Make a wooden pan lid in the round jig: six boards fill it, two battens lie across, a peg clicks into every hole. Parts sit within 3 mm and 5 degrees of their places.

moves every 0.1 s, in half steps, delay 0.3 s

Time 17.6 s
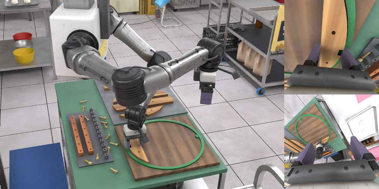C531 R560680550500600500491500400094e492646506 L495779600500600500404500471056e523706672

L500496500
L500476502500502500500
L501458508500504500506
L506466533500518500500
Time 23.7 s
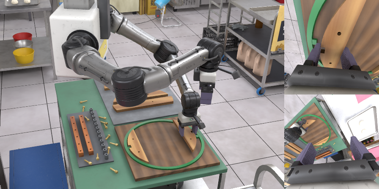C531 R560680550500600500491500400094e492646506 L558773620500600500404500471056e532700692

L517506505
L525510506
L530512507
L521512506
L511512504500500500500
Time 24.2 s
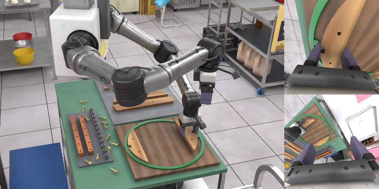C531 R560680550500600500491500400094e492646506 L560774620500600500404500471056e532700692

L504514501
L502514500
L500510500
L502506500
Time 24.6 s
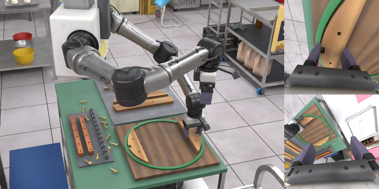C531 R560680550500600500491500400094e492646506 L564777621500600500404500471056e531701690

hold
hold
L502502500500500500510
L502502500500500500508
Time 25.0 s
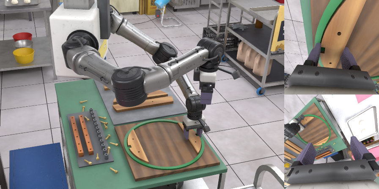C531 R560680550500600500491500400094e492646506 L565779622500600500404500471056e531702689

hold
hold
L498496500
L496476503
L495460507500504500506
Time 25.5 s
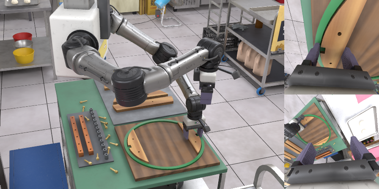C531 R560680550500600500491500400094e492646506 L565779621500600500404500471065e531702689

L482466527500514500500e516478546
L466480553500524500500
L447494582500534500500
L436500598500544502500
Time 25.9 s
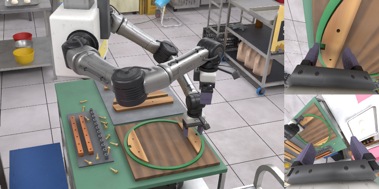C531 R560680550500600500491500400094e492646506 L564774622500600500404500472064e532700692

L429502608500548502500
L429500608500548500500e487478612
L428500610500548502500
L428500610500550502500
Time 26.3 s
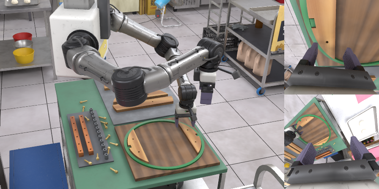C531 R560680550500600500491500400094e492646506 L554772638500600500400500497070e533697712

L427500608500550502500
L427500608502548500500
L429500608502548500500
L429502608500548502500e451464590
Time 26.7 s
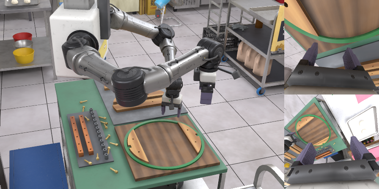C531 R560680550500600500491500400094e492646506 L538772661500600500405500533070e529693736

L429502608500548502500e444460589
L429500608500548500500e435462584
L427500608500548500500
L429500606500548502500e412468580
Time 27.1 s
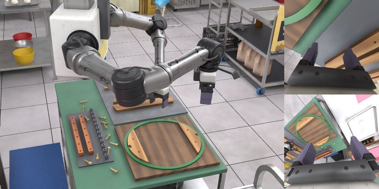C531 R560680550500600500491500400094e492646506 L523772685500600500423500564070e519686756

L438504596500544502500e405478571
L447512580500536500500e412486556
L464518551502522500500e445496532
L484520525502510500500e479504510
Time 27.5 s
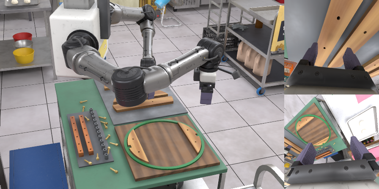C531 R560680550500600500491500400094e492646506 L508772708500600500451500587070e502678775

L497516509500504500500
hold
hold
hold
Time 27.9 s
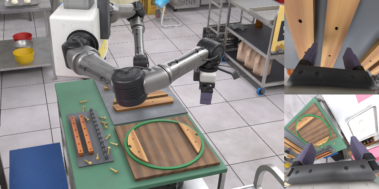C531 R560680550500600500491500400094e492646506 L499775720500600500468500595070e490677782

L500512498
L500522500
L498526500
L498524500500500500460
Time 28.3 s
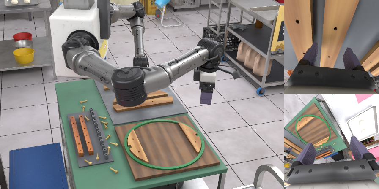C531 R560680550500600500491500400094e492646506 L499776720500600500469500595070e490677782

L500518500500500500460
L500508500500500500460
L502502500
L500500500500500500460
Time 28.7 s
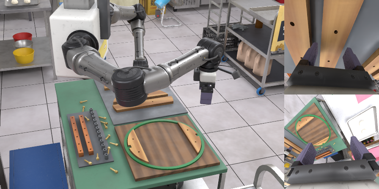C531 R560680550500600500491500400094e492646506 L499781720500600500469500595070e491680781

L500500500500500500460
L500500500500500500490
L500500500500500500490
L500500500500500500490
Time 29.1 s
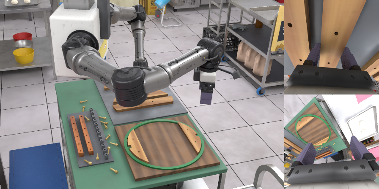C531 R560680550500600500491500400094e492646506 L499782720500600500469500595057e492681780

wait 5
L500484500
L500468498
L501450494500498500500
L501440484500492500500
L506454452500482500500
L508480419500470500500
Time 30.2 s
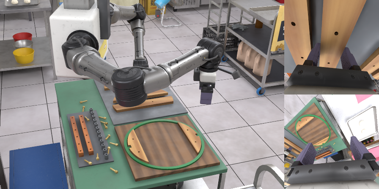C531 R560680550500600500491500400094e492646506 L499779720500600500469500595057e491679781

L509494391500460500500e576558434
L509498377500454500500e583568417
L512500370500452500500
L512500372498452500500
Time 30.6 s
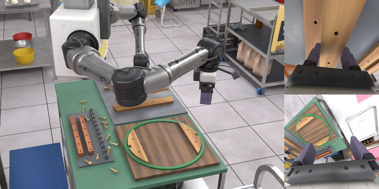C531 R560680550500600500491500400094e492646506 L500770711500600500456500590057e494680779

L510498372498452500500
L512500372500450500500
L512500370500450500500
L510500370498450500500e526556382
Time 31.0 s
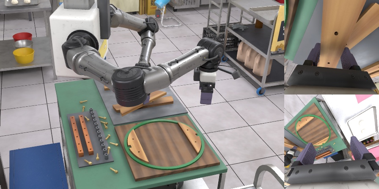C531 R560680550500600500491500400094e492646506 L503770683500600500428500569057e510695760

L510498372500452500500
L513498374500452498500
L512498372500452498500
L510500372498452500500
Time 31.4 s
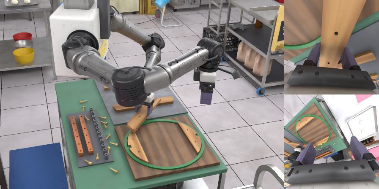C531 R560680550500600500490500400094e492646506 L505770655500600500407500537057e518710735

L510500372498452500500
L512500380500454498500
L510506403500462498500
L507512434500474498500
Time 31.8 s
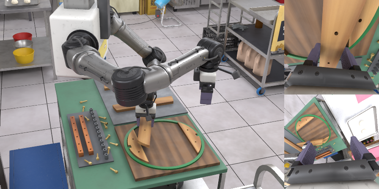C531 R560680550500600500491500400094e492646506 L508770627500600500400500502057e518719708

L504518467498488500500
L502518489498496500500
L502512502
L500504502
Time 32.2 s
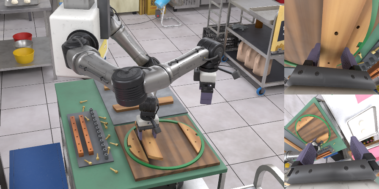C531 R560680550500600500490500400094e492646506 L509771606500600501404500473057e513723687

hold
hold
L500506500
L500510500
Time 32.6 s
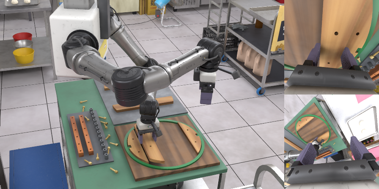C531 R560680550500600500491500400094e492646506 L509773605500600500404500471057e512723686

L500514500502500500500
L500514500
L498512498e502500498
L496508499e502498500
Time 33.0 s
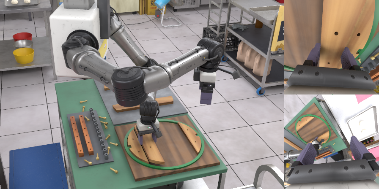C531 R560680550500600500491500400094e492646506 L510775605500600500404500472057e512724686

L496504499
hold
L498502500500500500500
hold
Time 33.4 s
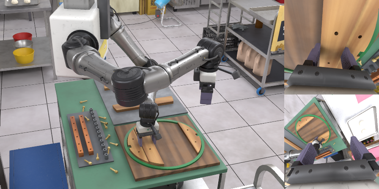C531 R560680550500600500490500400094e492646506 L509777605500600501404500471057e512724686

hold
hold
hold
L500500500500500500510
L500500500500500500507
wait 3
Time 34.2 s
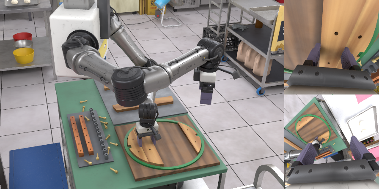C531 R560680550500600500491500400094e492646506 L509778605500600500404500471057e511724686

hold
L500488500
L500466502
L498460521500506500506
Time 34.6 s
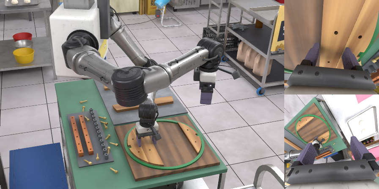C531 R560680550500600500491500400094e492646506 L509778605500600500404500471064e511724686

L492474548500512500500
L488490581500520500500
L482498607500528500500
L481500623500530500500
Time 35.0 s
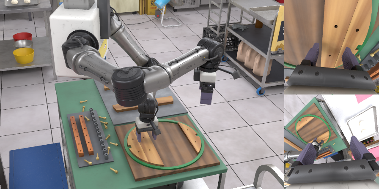C531 R560680550500600500491500400094e492646506 L508771607500600500403500474064e513723688

L479502627502532500500e507476621
L479502627502532502500e502468619
L479502627500532502500e495464621
L477502628500532502500
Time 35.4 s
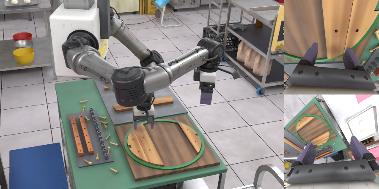C531 R560680550500600500491500400094e492646506 L504771631501600500400501494070e515722709

L477500628500532500500
L479500627500532500500
L479502627502532500500
L479502627502532502500
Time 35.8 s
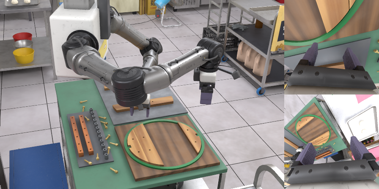C531 R560680550500600500491500400094e492646506 L500771659500600500402500518070e514714735

L479500625500532502500
L479500627500532500500e436418600
L477500628500532500500
L479502625500532500500
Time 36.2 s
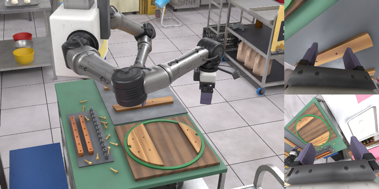C531 R560680550500600500491500400094e492646506 L495771686500600500409500542070e505701760

L479502625500532500500
L479500627502532500500
L480500629502532500500
L479500625500532500500
